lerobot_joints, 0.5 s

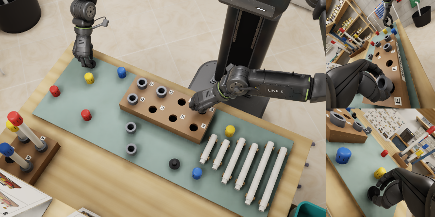R joints -4 92 -27 96 103 -24 -21, 439 -481 46, 0 0 -100, 96 28 0, 22, tips 13 22 104, 20 56 105, 5 55 105, -8 34 55, -18 33 50. L joints 81 35 -100 113 60 -44 28, 453 -2 91, 0 0 -100, -50 87 0, 31, tips 13 -15 104, 20 -59 105, 5 -59 105, -9 -36 47, -19 -35 43. Torso joints 739. Base. Camera 996 155 1155, -40 -23 -89, -45 89 -3
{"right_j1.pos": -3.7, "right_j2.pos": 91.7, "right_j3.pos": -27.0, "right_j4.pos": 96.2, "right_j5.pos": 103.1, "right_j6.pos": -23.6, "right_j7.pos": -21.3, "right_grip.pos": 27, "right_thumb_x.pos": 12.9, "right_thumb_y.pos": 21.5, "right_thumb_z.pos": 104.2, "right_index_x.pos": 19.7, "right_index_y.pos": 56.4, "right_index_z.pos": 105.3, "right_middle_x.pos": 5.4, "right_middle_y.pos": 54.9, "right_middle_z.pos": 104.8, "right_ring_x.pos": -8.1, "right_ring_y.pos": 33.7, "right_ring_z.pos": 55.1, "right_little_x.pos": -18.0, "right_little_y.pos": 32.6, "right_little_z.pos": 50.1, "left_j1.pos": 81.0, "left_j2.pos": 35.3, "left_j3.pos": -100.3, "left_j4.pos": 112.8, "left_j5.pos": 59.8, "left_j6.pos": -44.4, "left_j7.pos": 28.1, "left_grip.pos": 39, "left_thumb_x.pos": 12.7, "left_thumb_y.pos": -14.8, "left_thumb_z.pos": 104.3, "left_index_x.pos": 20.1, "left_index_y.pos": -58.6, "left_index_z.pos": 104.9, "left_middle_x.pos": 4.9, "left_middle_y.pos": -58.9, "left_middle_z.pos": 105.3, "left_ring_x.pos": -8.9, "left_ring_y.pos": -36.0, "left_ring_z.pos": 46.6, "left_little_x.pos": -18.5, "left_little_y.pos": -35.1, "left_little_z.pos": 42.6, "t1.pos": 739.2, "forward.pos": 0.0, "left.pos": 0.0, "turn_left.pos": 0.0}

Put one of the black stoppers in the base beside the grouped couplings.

{"right_j1.pos": -3.7, "right_j2.pos": 90.4, "right_j3.pos": -26.7, "right_j4.pos": 95.7, "right_j5.pos": 101.3, "right_j6.pos": -23.8, "right_j7.pos": -20.7, "right_grip.pos": 11, "right_thumb_x.pos": 13.0, "right_thumb_y.pos": 27.4, "right_thumb_z.pos": 104.2, "right_index_x.pos": 19.8, "right_index_y.pos": 47.5, "right_index_z.pos": 105.4, "right_middle_x.pos": 5.4, "right_middle_y.pos": 47.8, "right_middle_z.pos": 104.9, "right_ring_x.pos": -8.1, "right_ring_y.pos": 33.6, "right_ring_z.pos": 55.1, "right_little_x.pos": -17.4, "right_little_y.pos": 32.7, "right_little_z.pos": 49.7, "left_j1.pos": 79.4, "left_j2.pos": 35.0, "left_j3.pos": -100.8, "left_j4.pos": 111.9, "left_j5.pos": 58.2, "left_j6.pos": -43.5, "left_j7.pos": 28.2, "left_grip.pos": 20, "left_thumb_x.pos": 13.8, "left_thumb_y.pos": -29.8, "left_thumb_z.pos": 101.5, "left_index_x.pos": 19.3, "left_index_y.pos": -51.8, "left_index_z.pos": 103.6, "left_middle_x.pos": 5.6, "left_middle_y.pos": -52.1, "left_middle_z.pos": 102.8, "left_ring_x.pos": -8.6, "left_ring_y.pos": -35.8, "left_ring_z.pos": 46.8, "left_little_x.pos": -18.0, "left_little_y.pos": -34.3, "left_little_z.pos": 43.3, "t1.pos": 739.3, "forward.pos": 0.0, "left.pos": 0.0, "turn_left.pos": 0.0}
